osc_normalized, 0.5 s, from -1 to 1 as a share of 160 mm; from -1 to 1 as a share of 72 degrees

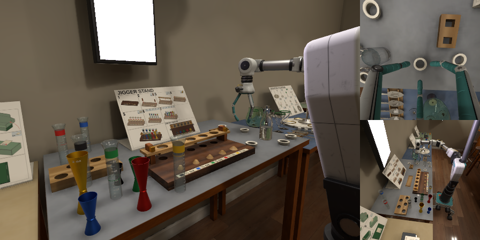R 626 -328 74, 0 1 -100, 94 -34 -1, 64, tips 0 -38 200, 33 19 200, -33 19 200. Base. Camera -118 486 308, 86 -46 -21, -48 -88 -3

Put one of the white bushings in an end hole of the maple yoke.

[0.003, 0.005, -0.030, 0.000, 0.000, 0.000, 0.27, 0.000, 0.000, 0.000, 0.000, 0.000, 0.000, 0.000, 0.000, 0.000, 0.000, 0.000, 0.000]
